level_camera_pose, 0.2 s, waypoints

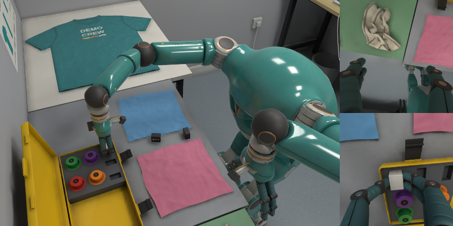R -234 854 703, -2 100 -3, 34 -2 -94, 23, tips 0 -20 145, 12 19 146, -12 20 146. L 200 677 417, 0 100 0, -48 0 88, 126, tips 0 75 145, 12 -74 147, -12 -74 147. Base. Camera 1689, 0 70 72, 100 0 0
R442714426498600497534498406023t500500500i500500500m500500500 L550669354500600500452500588126t500500500i500500500m500500500 B500500500

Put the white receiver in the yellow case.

R442714426498600497534498406008t500514495i500489496m500490497
